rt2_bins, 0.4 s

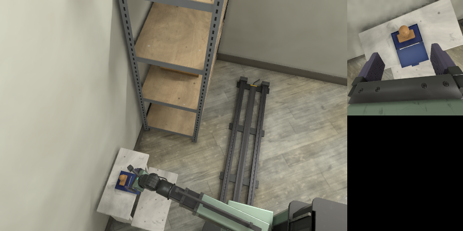R 656 -108 656, 67 -12 -73, -18 -98 0, 94. Base. Camera 347 241 2129, 12 -47 -88, -97 -26 0

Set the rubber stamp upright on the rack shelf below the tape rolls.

0 128 128 96 128 128 128 0 128 128 128
